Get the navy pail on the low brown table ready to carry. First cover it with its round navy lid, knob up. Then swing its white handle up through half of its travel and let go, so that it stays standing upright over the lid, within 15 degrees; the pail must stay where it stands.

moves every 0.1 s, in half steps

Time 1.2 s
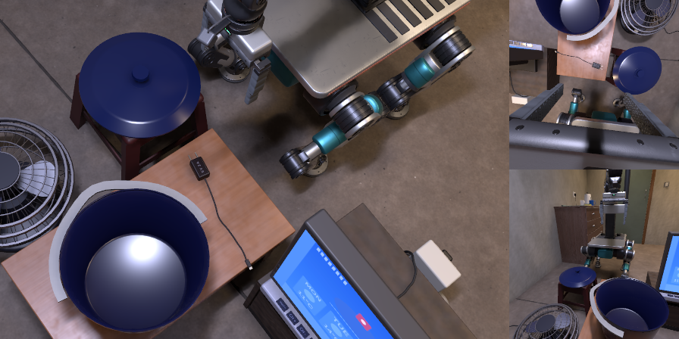C565 R532794428500600500439500579128e574660474

hold
R500506500
R500520500e500518500
R500538500e500536500
R500550500e500550500
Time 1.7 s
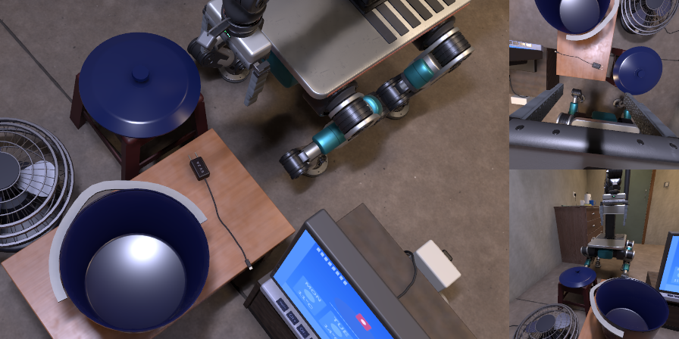C565 R532797428500600500439500579128e574663474

R500552500e500552500
R500542500e503546503
R500526500
hold
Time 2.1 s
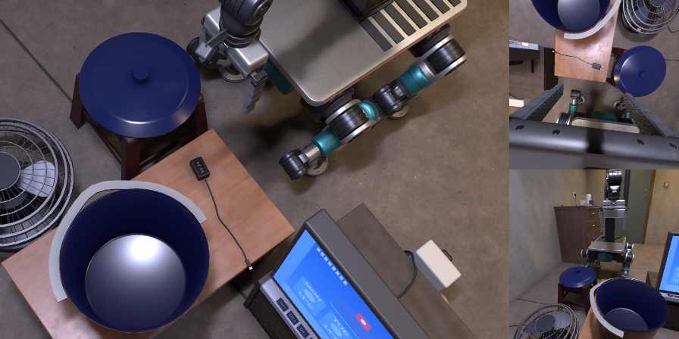C565 R532804428500600500439500579128e574671474

hold
hold
R497520513499504504460
R489540528497508510460
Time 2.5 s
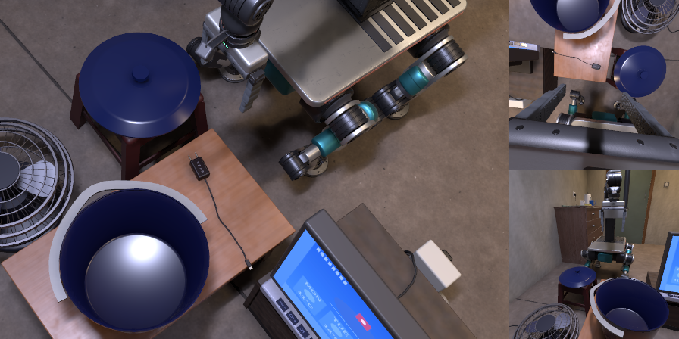C565 R532806429499600500440500580107e574671474

R482570548496516520462
R476590561492524528500
R474600570491528535500
R470600572490530536500
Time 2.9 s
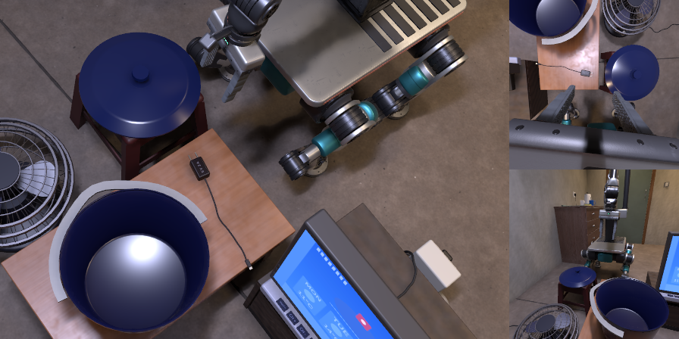C565 R528821439483598497451494587080e575674470

R470594569491530538500
R467590566491530538500
R466586563491530538500
R466584563490530539500
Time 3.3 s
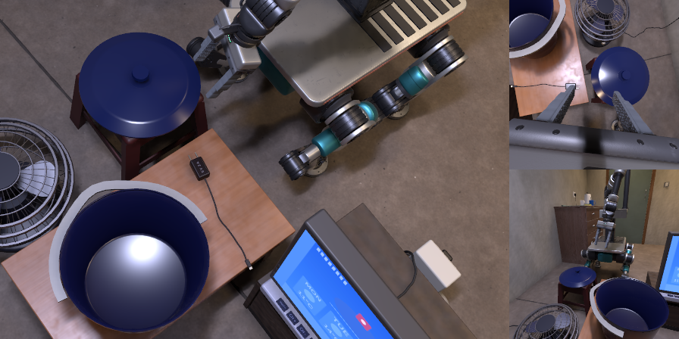C565 R523837450462593497469491595080e579686456

R465582562490528539500
R462582562490528539500
R459584563491530538500
R459586563491530538500
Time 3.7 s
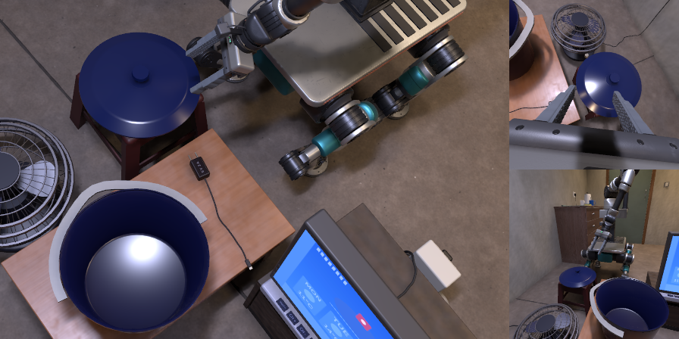C565 R516851461443582500488492599080e584708443

R455590561491530538500
R451592563491530538500
R444596562490528536500
R439598561490526533500
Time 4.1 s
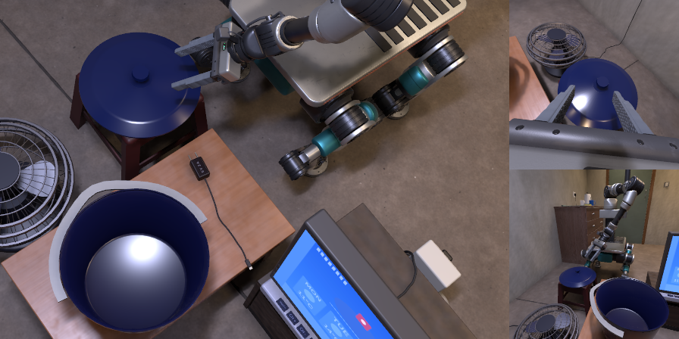C565 R507866471427568507507496600080e589736437

R437590551493520526500
R440578538496514517500
R454556523
R467538514499502502500
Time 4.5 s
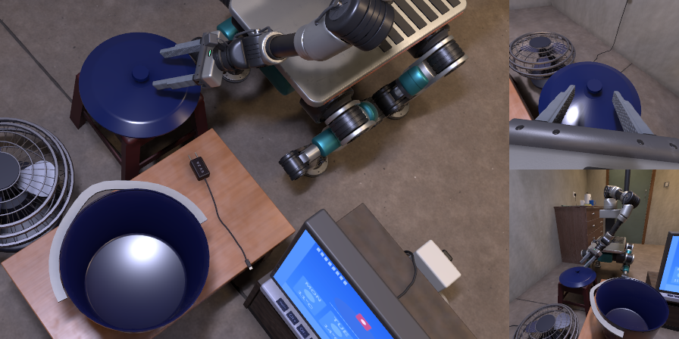C565 R498878477421561512515500599080e587758440

R482520503
hold
R498502499
hold
hold
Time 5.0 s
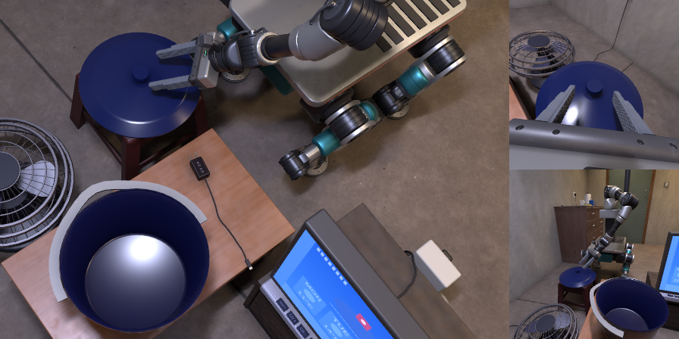C565 R496880478422561511514500599080e585760442

R485510503
R469522505
R454534508
R447540510
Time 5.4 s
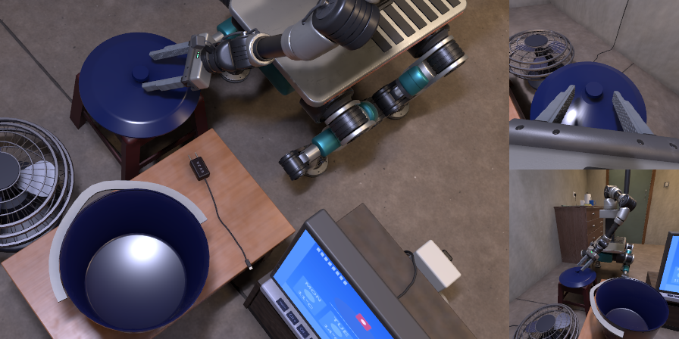C565 R491884479422561511514500599080e583763444

R454536508
R466526505
R480514501
hold
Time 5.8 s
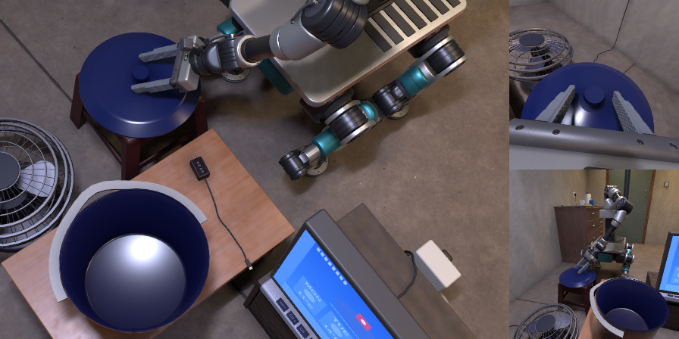C565 R486888479422561511514500599080e579768448

hold
hold
R500500500500500500460
R500500500500500500460
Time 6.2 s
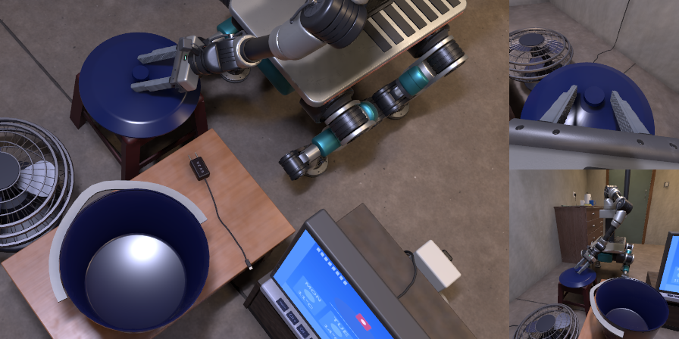C565 R485888479422561511514500599061e578768448

R500500500500500500464
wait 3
R500498500500500500492
R501478498
R501452493
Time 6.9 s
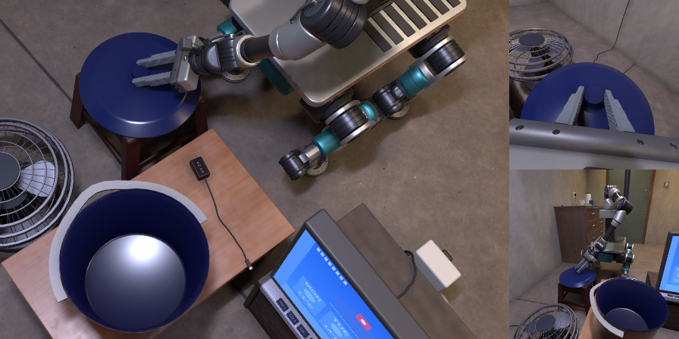C565 R485888479422561511514500599043e578768448

R500416479500496500500
R500390466500490500500
R501376450500482500500
R501376435500476500500
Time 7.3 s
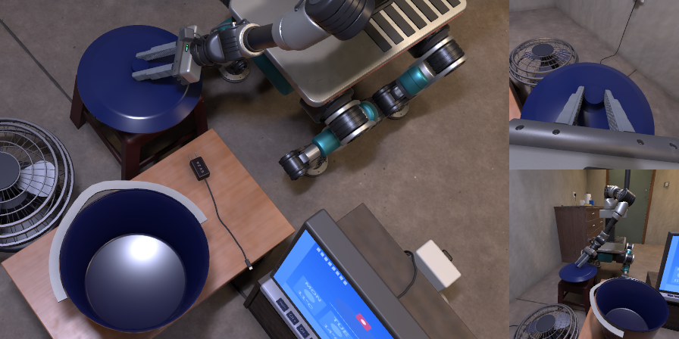C565 R486871474422562507509500600043e577752443

R501382422500470500500
R502388409500468503500
R502402396500464503500e522412490
R503416384499464502500e525424492
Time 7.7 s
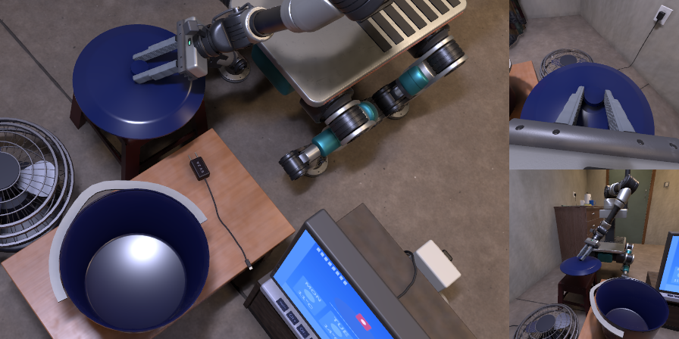C565 R486852460421561493491500600043e579733440

R503436371500462500500
R504452364500460500500
R506470355500458500500
R508484353499458502500
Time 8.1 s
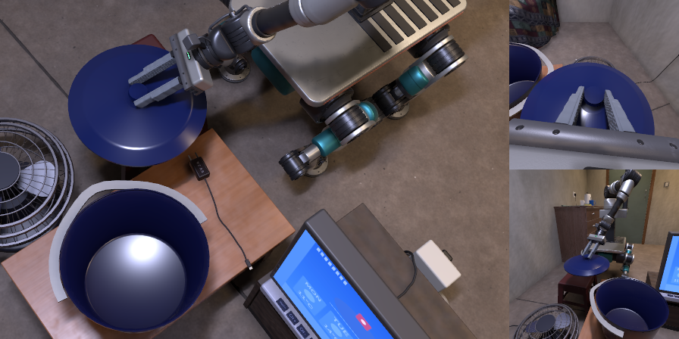C565 R487843438425561475468500595043e582724440

R509492352499458502500
R509496352499458502500e493504502
R509498352500458500500e489506504
R509500352500460500500e482512506
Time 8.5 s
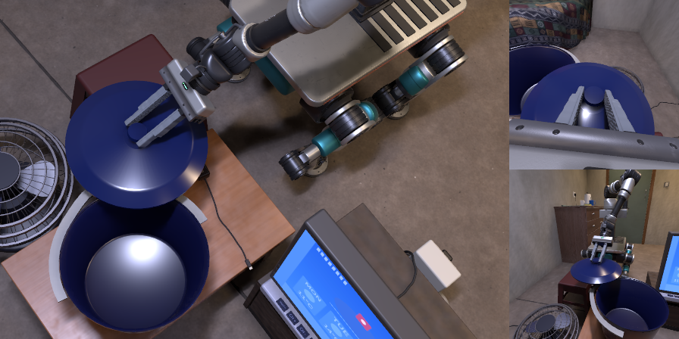C565 R488842412433561458446500584043e581724440

R509500355500460500500e475518508
R509500355500462500500
R511500356498462499500
R511500356498464499500
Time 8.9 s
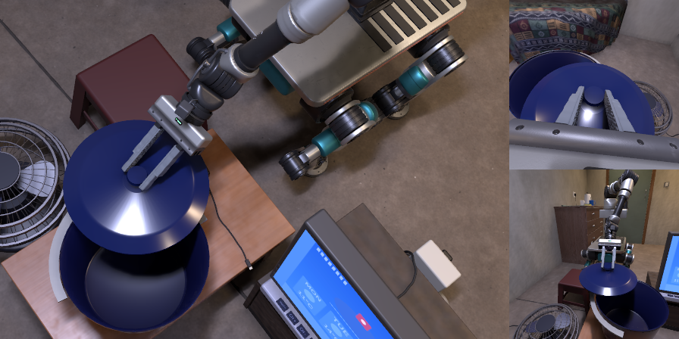C565 R489843387445561444429500570043e577727442

R509502358497466500500
R510506360499470502500
R508508375499478502500
R506512395500486500500
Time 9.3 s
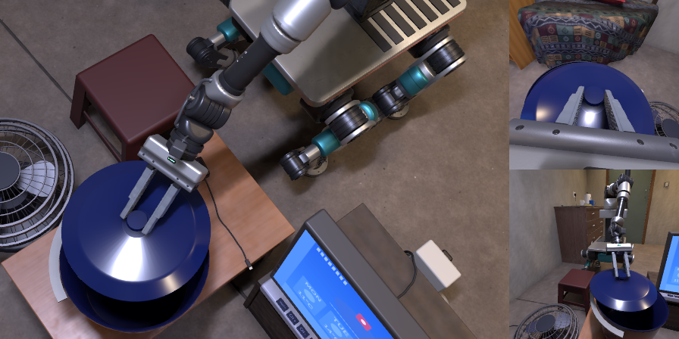C565 R491844364455561435417500556043e570735445

R503512423500492500500
R501510450
R500506476
hold
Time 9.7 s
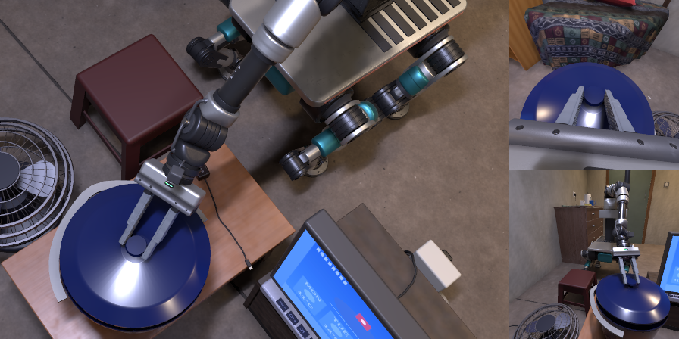C565 R491846353458561433415500553043e567743447

R500502497
hold
hold
hold
R500504500
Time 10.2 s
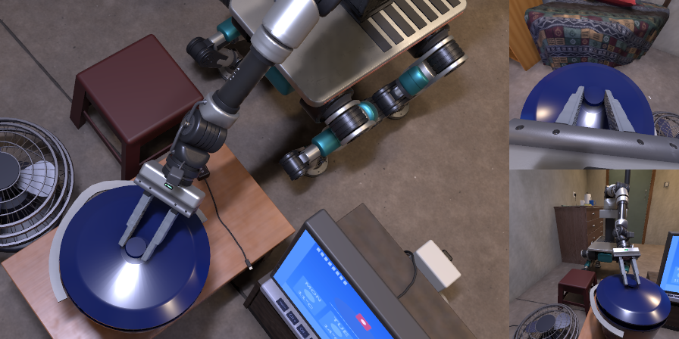C565 R491846353458561433415500553043e566743448

R499510502
R500518503
R500522503
R500524503
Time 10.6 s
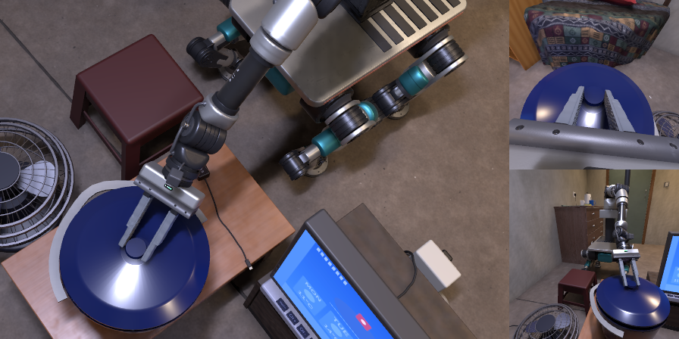C565 R491849353458561433415500553043e566746448

R499524502
R500516500
R500514500
hold
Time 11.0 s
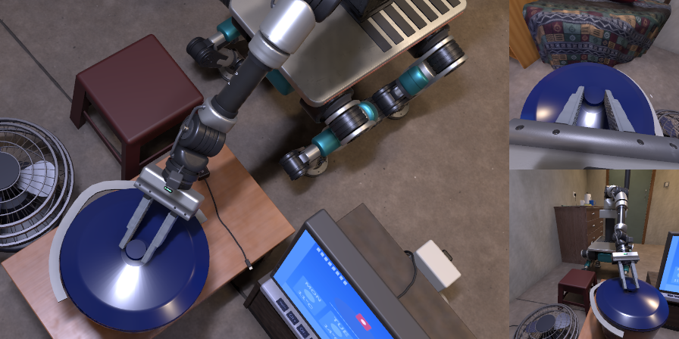C565 R491852353458561433415500553043e566750449

hold
hold
hold
R499502502500500500527
hold
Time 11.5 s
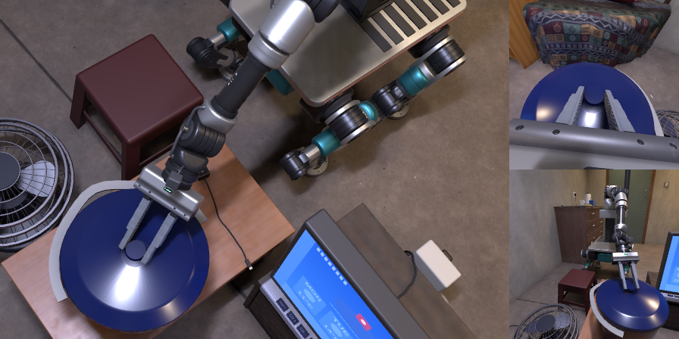C565 R491852353458561433415500553049e566750449

hold
hold
R505494510
R512484529e525456477
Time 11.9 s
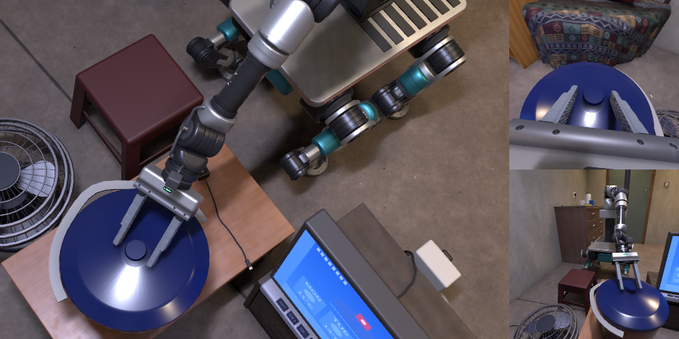C565 R491852354458561433415500553070e566750449

R517474554495504493500e517428477
R517470578486510480500e492414493
R514476591476516466500
R514484591471518457500
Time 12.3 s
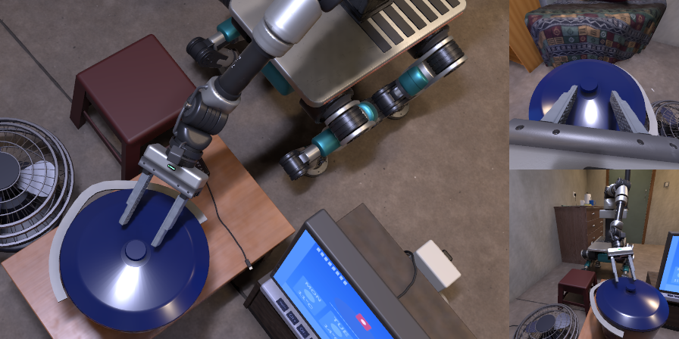C565 R494848365460560431418511557070e566737447

R512490584467520453500
R510494577467520450500
R507498572465520449500e425484565
R504502569465520449500
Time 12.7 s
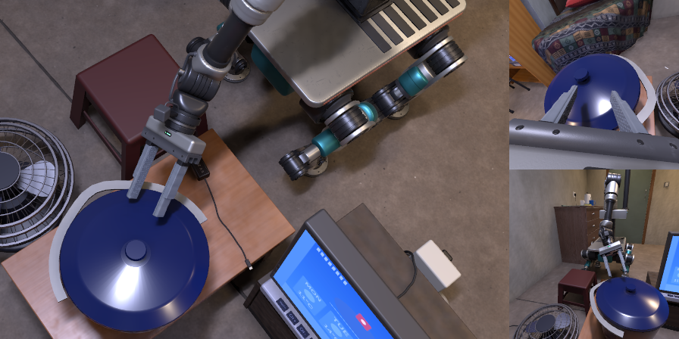C565 R495847379467556424433543561070e554730457

R502506568464520450500
R502510568464520450500
R499514568464520450500
R498520567467520450500
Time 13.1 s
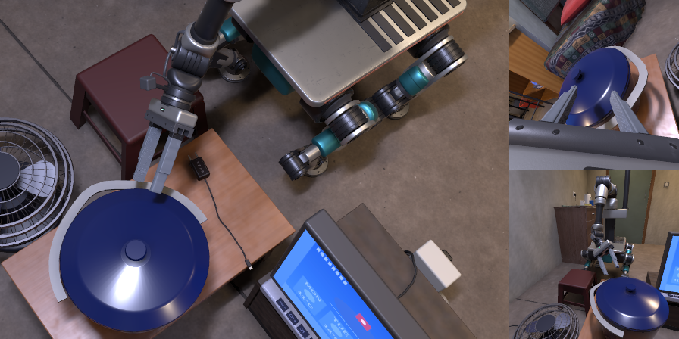C565 R496848390473548417457571555070e543733469

R495528564465520452500
R496540560465520452500
R494548550468520454500
R496556536471518460500
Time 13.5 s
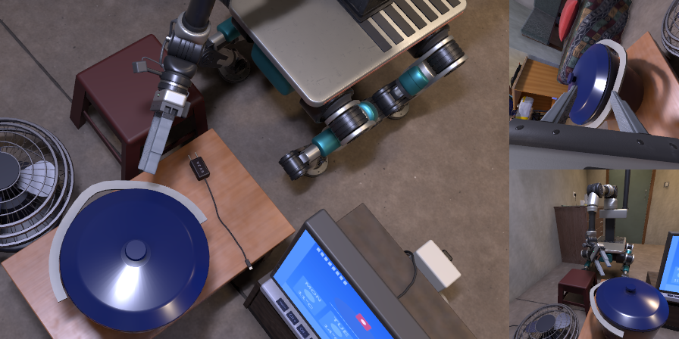C565 R495854400475539411487589543070e535744481

R496552520478514468500
R499542507483510477500
R497526500489506485500
hold
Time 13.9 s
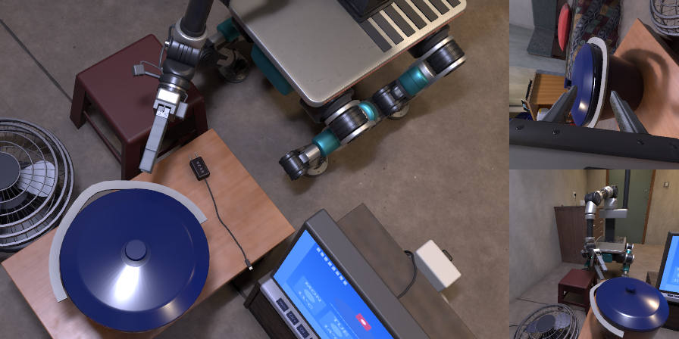C565 R494862403474532409504594533070e535756487

R498506499
R500502500
hold
hold
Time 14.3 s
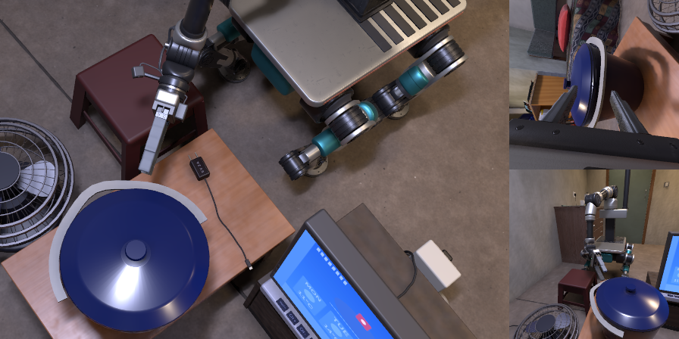C565 R494863403474532409505595532070e535757487

R496504483
R492510467
R488516453
R486516451502500501500
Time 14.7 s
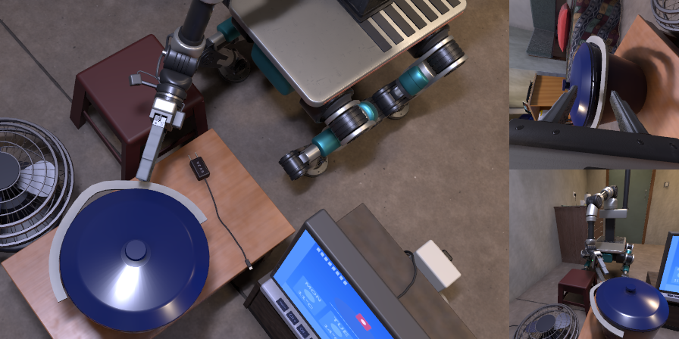C565 R493864397474532409505595532070e536760485

R489506461507500504500
R494490474513500509500
R500472484521498515500
R507456492524496521500e499408462
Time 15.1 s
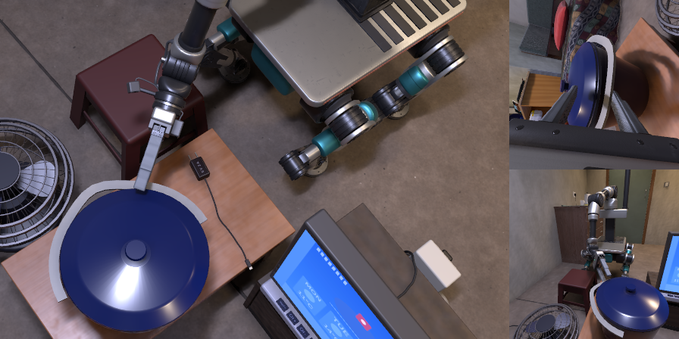C565 R492862393473538411500592539070e538757481

R513442490531490529500
R519430484537486534500
R524426473542482537500
R527428463545482536500
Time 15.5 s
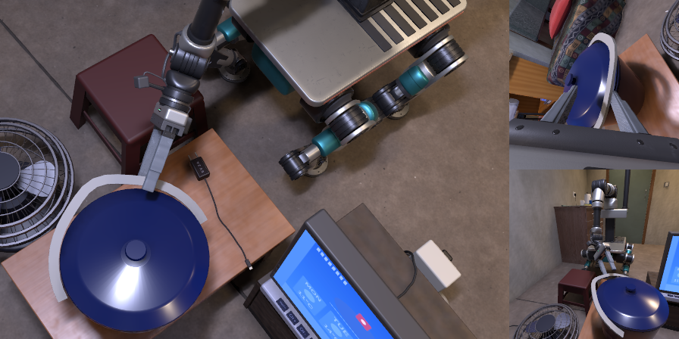C565 R495851390471550419479580557070e540737472

R527438450548482536500
R530448441548480536500
R531456434548480533500
R533464431550480530500
